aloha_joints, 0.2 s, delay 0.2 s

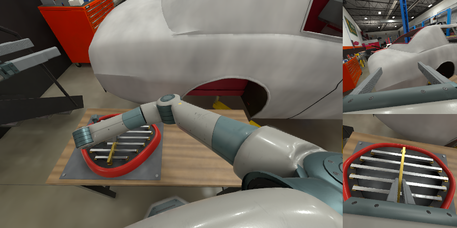R joints 66 -11 -98 81 -141 96 113, 576 171 80, 48 -16 -86, -32 -95 1, 12. L joints 39 45 -5 119 -103 55 -4, 674 256 545, 73 -68 -7, -68 -73 -1, 128. Torso joints 869. Base. Camera 129 -20 733, 60 -19 -77, -30 -95 0
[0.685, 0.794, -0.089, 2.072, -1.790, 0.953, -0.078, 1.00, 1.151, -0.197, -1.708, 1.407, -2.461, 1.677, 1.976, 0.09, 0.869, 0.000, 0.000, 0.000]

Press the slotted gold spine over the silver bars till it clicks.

[0.686, 0.794, -0.089, 2.071, -1.789, 0.953, -0.079, 1.00, 1.153, -0.198, -1.719, 1.404, -2.457, 1.668, 1.985, 0.00, 0.868, 0.000, 0.000, 0.000]
